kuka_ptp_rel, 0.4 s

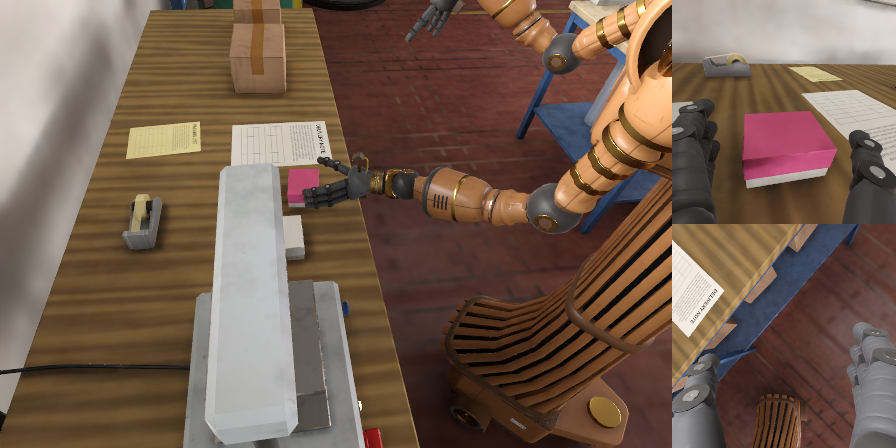R joints 34 7 90 16 -101 93, 683 -243 266, 38 16 -91, 4 -99 -16, 126, tips 0 -75 145, 23 74 147, 0 74 147, -23 74 147. L joints 5 -5 66 -113 -29 -156, 654 288 69, 89 43 -14, 44 -90 0, 126, tips 0 76 145, 23 -74 147, 0 -74 147, -23 -74 147. Torso joints 930. Camera 162 910 807, 37 -54 -76, -80 -60 4

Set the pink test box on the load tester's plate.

R: PTP_REL {A1 -0.10, A2 -0.01, A3 0.29, A4 -0.01, A5 -0.13, A6 0.05}
L: PTP_REL {A1 6.03, A2 0.06, A3 -11.53, A4 -4.30, A5 -4.22, A6 7.07}
